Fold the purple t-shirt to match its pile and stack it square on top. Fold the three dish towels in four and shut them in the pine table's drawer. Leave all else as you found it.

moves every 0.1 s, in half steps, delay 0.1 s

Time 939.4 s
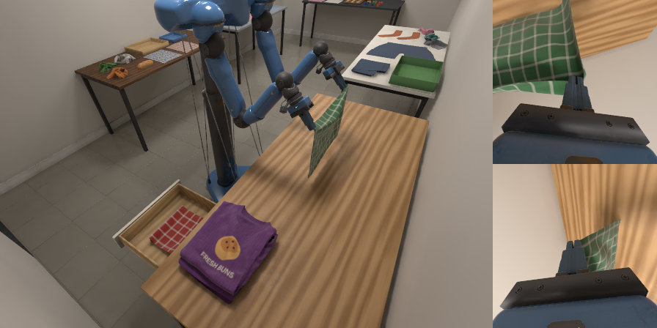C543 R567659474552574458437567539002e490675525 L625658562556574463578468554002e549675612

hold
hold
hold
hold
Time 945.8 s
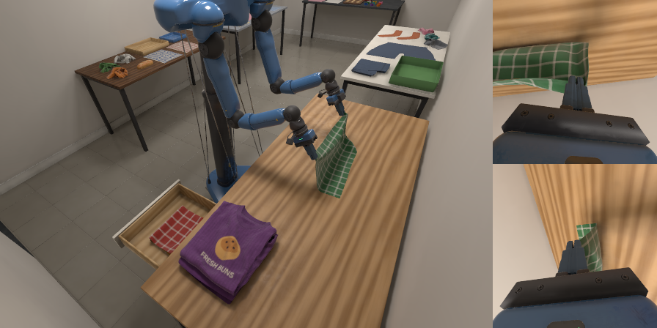C543 R572698469546580462432560542002e481679529 L629697558543586472575483564002e543678616

R458544528503500505500 L458544528503492512500
R458544528504500507500 L458544528503492512500
R458542528504500507500 L457544529503492512500
R458542528503500505500 L457542529503492512500
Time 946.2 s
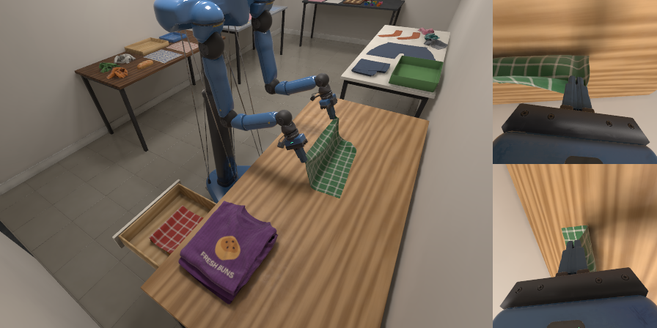C543 R563708475543583464430556544002e471681535 L620707565536590477572489568002e536680621

R457544529503500505500 L457542529503494512500
R456544527503500505500 L457544529503494512500
R456542527503500505500 L457544529505492511500
R458542528 L457544529505492511500
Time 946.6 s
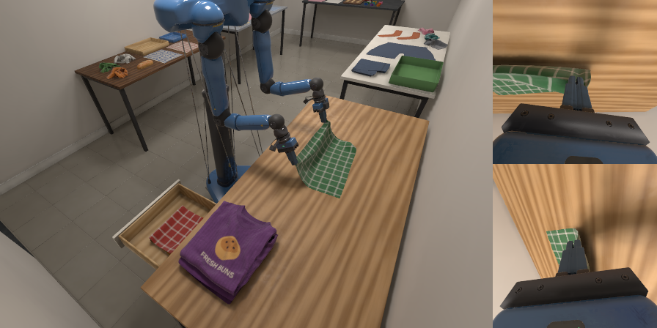C543 R553717481540585466428552546002e462682541 L610717571529594481569493572002e529681625

R458544528502500503500 L457542529505494511500
R457544529503500505500 L457542529505494511500
R457540529503500505500 L457540529505494511500
R455538530502500503500 L455538530504492509500
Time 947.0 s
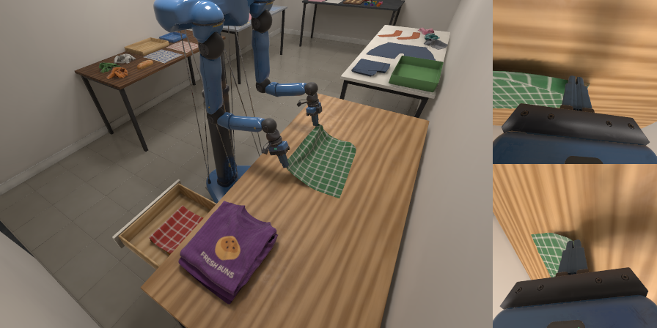C543 R543728489537587468426548547002e450681547 L599728578521597487566496575002e520682631

R453536531502500503500 L453536531504492509500
R452532532502500503500 L452534532505492511500
R450530533501500504500 L450532533505492511500
R450532533501500504500 L450530533505490511500
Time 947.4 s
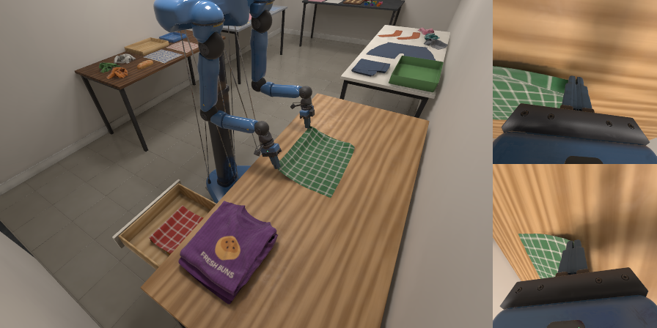C543 R533735495535588469425546548002e443680551 L590735584515598490562498579002e515682635

R453534531503500505500 L453534531504490509500
R459536525 L458536528504492509500
R470534520502500503500 L468532521504496507500
R482526512 L480524513503498505500
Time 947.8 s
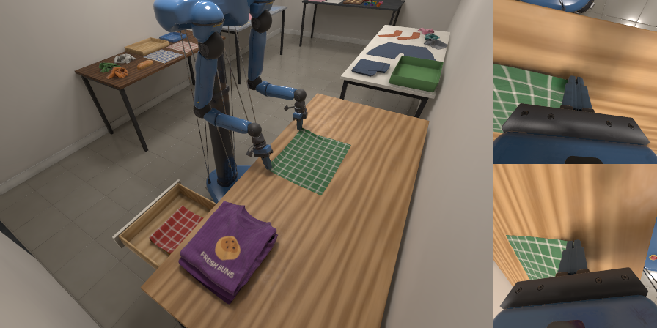C543 R523743501532590470424543548002e434677555 L580743591508600495556500583002e509681639

R492512506 L492514506
hold
L500500500
hold
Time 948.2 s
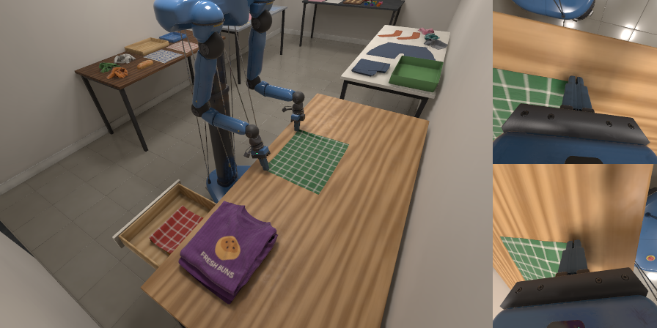C543 R521746503532590471424543548002e432677556 L577746593506600496555500583002e507681640

R497504499501500502514 L500500500500500500514
R496504501 L502500503
R493502504501500502528 L504502507500500500528
R490502507 L507502510
R487504509501500502529 L507502514500500500509
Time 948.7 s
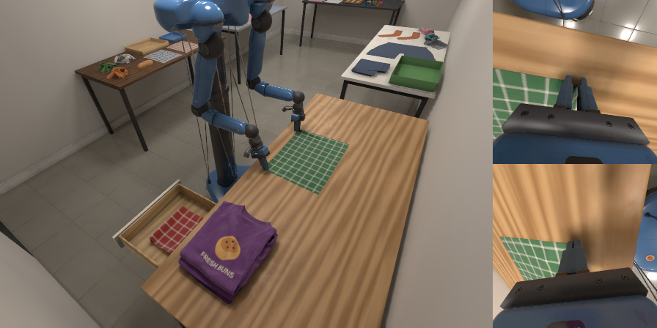C543 R520746503532590471424543548002e432676556 L577747594506600496555500583022e507681640

R487500509 L510500515
R481504511501500502505 L510500515
R481504511 L510498515
R479504512502500503503 L508498516500500500503
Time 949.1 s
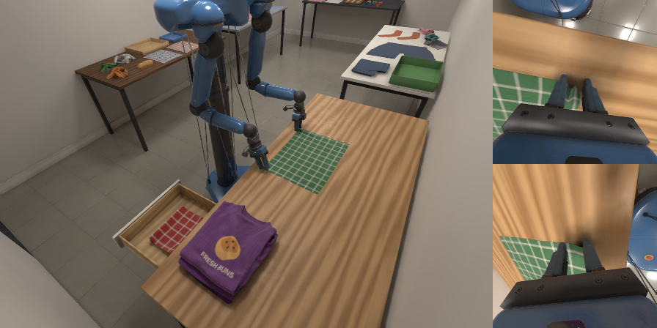C543 R518746505533590471424543549031e429675557 L580747597505600496555500583031e507681639

R480506513 L508498516
R481506511 L510500515
R481506511499500503503 L510500515
R479506512499500503504 L510500515502500499503
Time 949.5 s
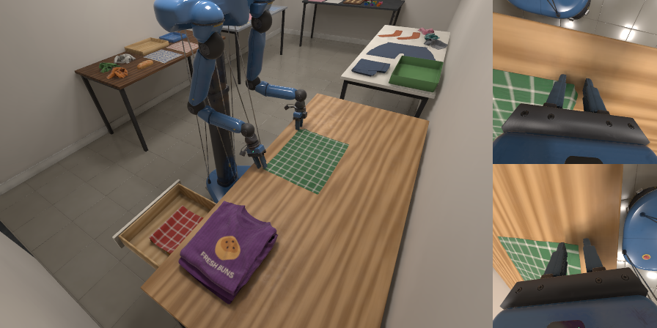C543 R515746507532590471424543549034e426674559 L582747601505600496555501583034e507681637

R479506512502498503500 L508498516
R479506512504498507503 L507498514
R479504512504500507500 L507496514
R481500511504500507503 L510494515
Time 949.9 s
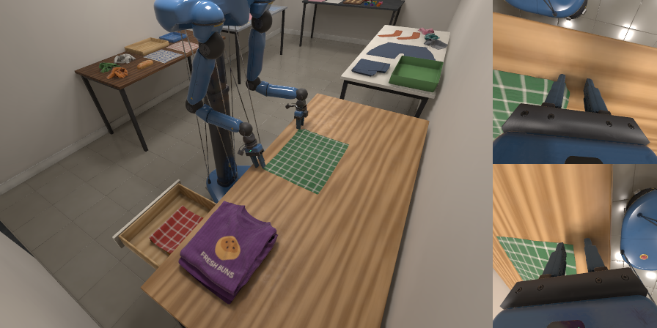C543 R512745508532590471424542549037e424673560 L584747604506600496556500583037e507681637

R484496508504500507500 L510494515
R490494507503500505500 L509494513500500500503
R493494504 L507496510
R495496503501500502500 L506498508
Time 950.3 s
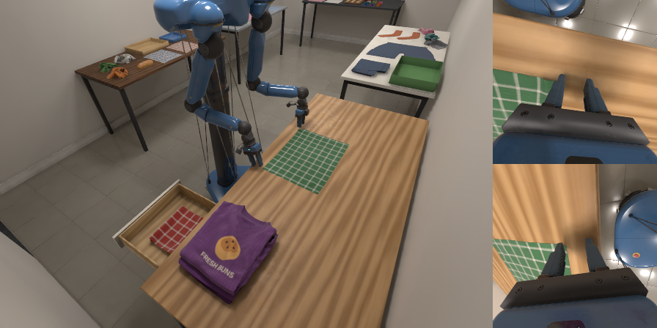C543 R509745510528592474422538550040e423672560 L586746607506600496556500583037e507681636

hold
R500498500
L500498500
hold
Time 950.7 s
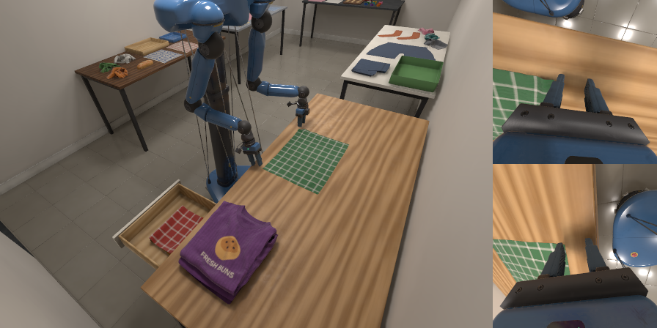C543 R508744511527593474422537550040e422672560 L587746608506600496556500583040e508681635

hold
hold
R503486501504506502500 L502486499500506500500
R504470502508510504504 L504468499501512502504
R507456503511516505500 L506452498503518501500
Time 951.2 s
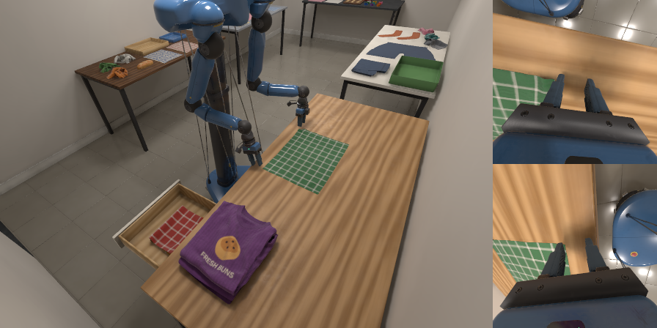C543 R508742511526594476423535553040e423672560 L587743608505600496558500581040e508681635

R507448503512520507505 L508444497503522501505
R505456504511516505500 L506452498501520502500
R504470502508510504500 L504466499501514502500
R501484502 L502484499500508500500
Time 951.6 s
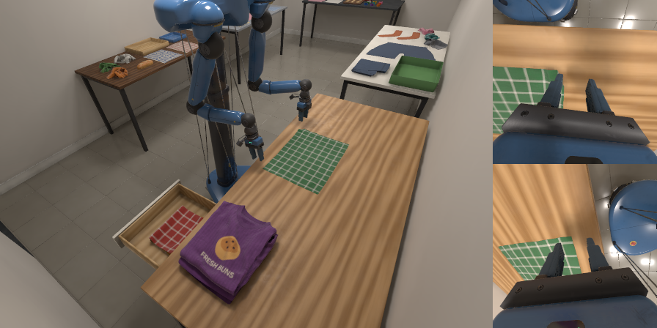C543 R510732511519596480429528565045e427674558 L588733608504600497570499572045e510682634

hold
hold
hold
hold
hold
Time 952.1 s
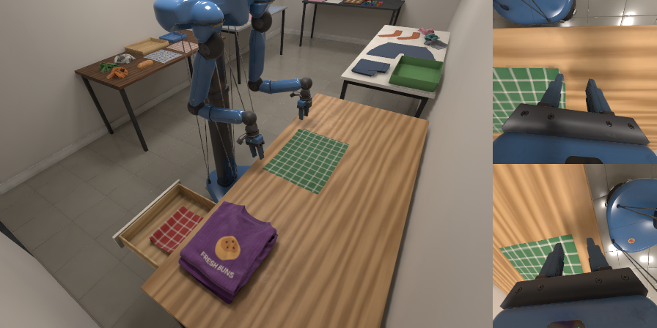C543 R510731512518596481429526566045e427674557 L588731608504600497571499570045e510682634

hold
hold
R502500499
R502500499500502500500
L500498500
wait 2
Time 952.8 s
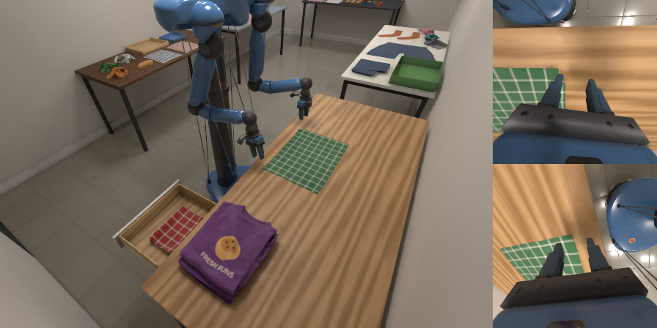C543 R510731511518596481430526566045e427675557 L588731608504600497571499570045e510682634

R505500504502502499500 L504500492502508499500
R511500509503506501500 L511498483502518499500
R516500513504510502500 L515498476503528501500
R518500517506512501500 L519498471503534501500
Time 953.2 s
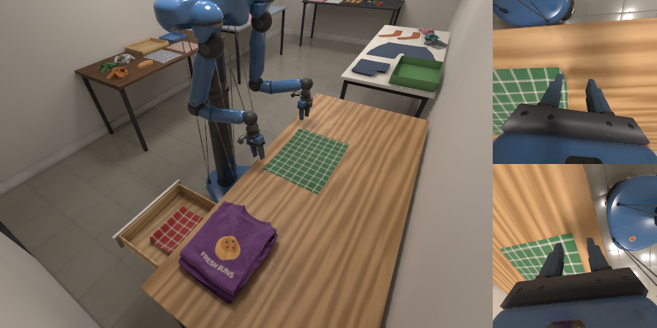C543 R511731512518597481432526568045e428675556 L589731606505600497576498565045e512682634

R520500520506512501500 L521498467500536500500
R520500520506512501503 L518498466500536500503
R519500518506514501500 L517496467502536499500
R519498518506514501500 L517498467502536499500
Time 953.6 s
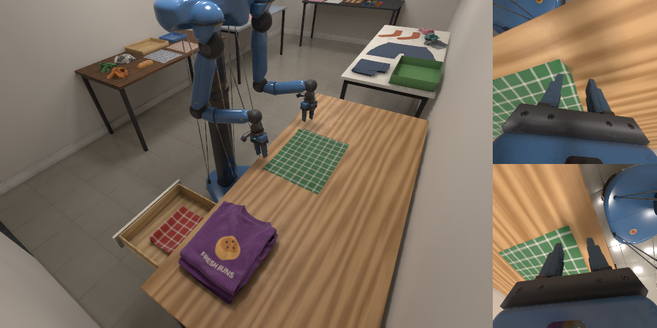C543 R516731517515598484439522576045e432677550 L594731598504600498592498539045e520682631

R520498520504512499500 L518498466502538499500
R520500520503512501500 L518498466502536499500
R519500518504514502500 L517498465500536500500
R521498517506514501500 L518498466500536500500
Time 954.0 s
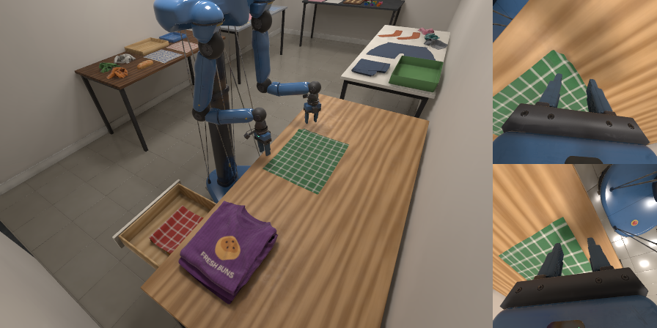C543 R520731521513598485446519582048e435678547 L598730591504600498599497515048e525682629

R520500520506512501500 L516498466503536501500
R519500518506512501500 L516498466503536501500
R519500518506514501500 L517498465502536499500
R519500518506514501503 L517500465502536499503
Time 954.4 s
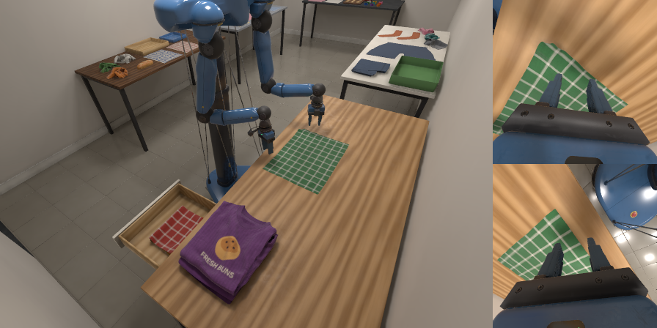C543 R525731525510599488456515589048e441680544 L602730583503600499599497483048e533681623

R519500518506512501500 L516500466502536499500
R522498519506512501500 L516498466500536500500
R519498518504514502500 L514500464500536500500
R519500518503514501500 L515500461500538500500
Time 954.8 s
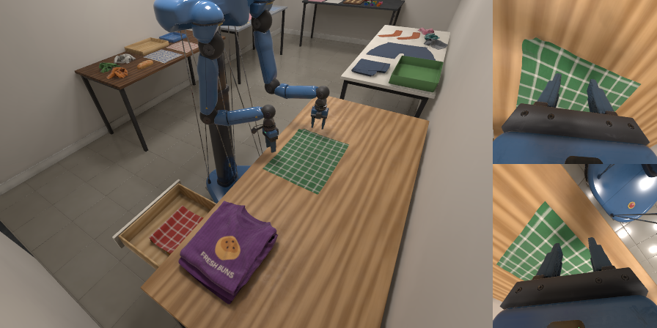C543 R529731529508599491464512593051e445681543 L605730576503600499591497459051e537680620

R519500518503512501500 L516500463500536500500
R519500518504512502500 L514500464500536500500
R519500518504514502500 L513500462501536502500
R519498518506514501500 L513498462501536502500
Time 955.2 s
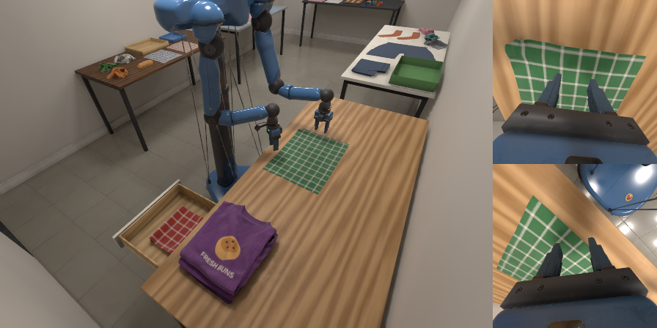C543 R534731533506600492474509596051e451682542 L609730567502600499576498435051e543678615

R518498517506514501500 L513500462500536500500
R519500518503514501500 L512500461500536500500
R519500518503512501500 L512500461502536499500
R519498518504512502500 L512500461502536499500
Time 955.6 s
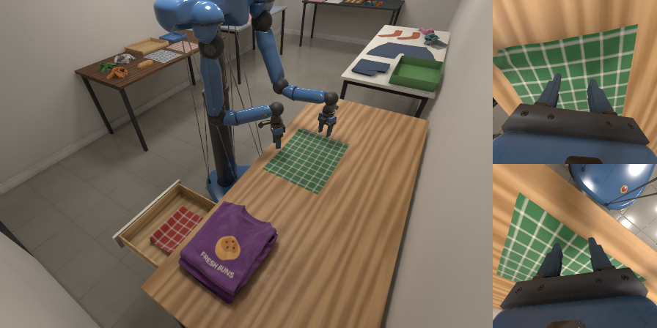C543 R538731538504600495486506599051e457682542 L612730557501600499552499414051e550674607

R518498517504514502500 L512500461500536500500
R518500517504514502503 L512500461500536500503
R519500518504512502500 L511502462500538500500
R519500518504512502500 L509502460501538502500
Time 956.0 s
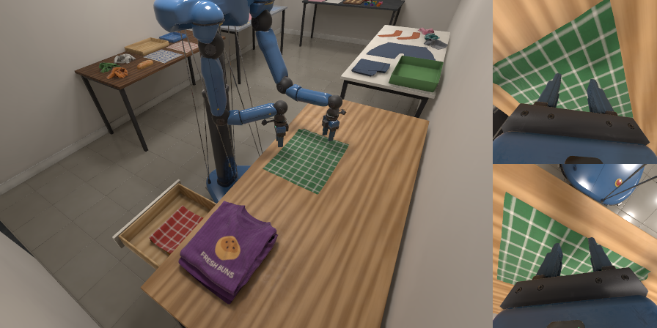C543 R542731541502600497495503600051e462682542 L614731550501600500529500404051e553670602

R519498518503514501500 L511500459501536502500
R517500518503514501500 L511500459500534500500
R513500513503510501500 L508500468500526500500
R508500509503506501500 L506500479500518500500
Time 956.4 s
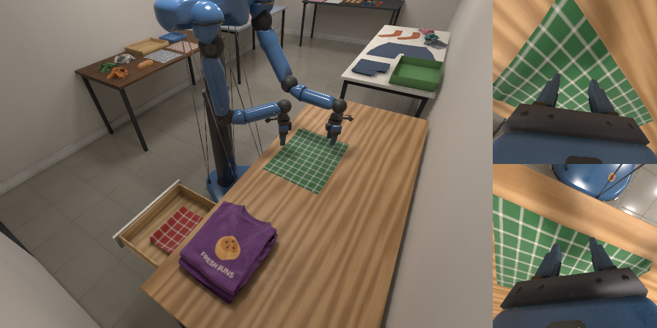C543 R547731545500600499506501600054e468682542 L617731540500600501498501400054e560664593

L502500492500510500500
R501498502
hold
hold
